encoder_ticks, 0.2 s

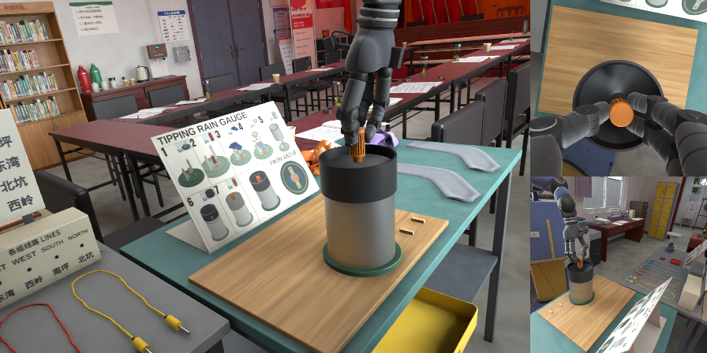R joints 139 9 -115 110 -51 27 -109, 656 155 272, 19 14 -97, 58 -82 0, 17, tips 0 -20 176, 15 19 178, -15 20 178. Torso joints 543. Camera 62 497 456, 90 -25 -35, -30 -94 -12
3628,2147,738,3305,1469,2355,805,17,0,-20,176,15,19,178,-15,20,178,543

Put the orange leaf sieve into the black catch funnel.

3614,2143,733,3312,1469,2339,814,3,0,-12,173,15,14,176,-15,12,176,544
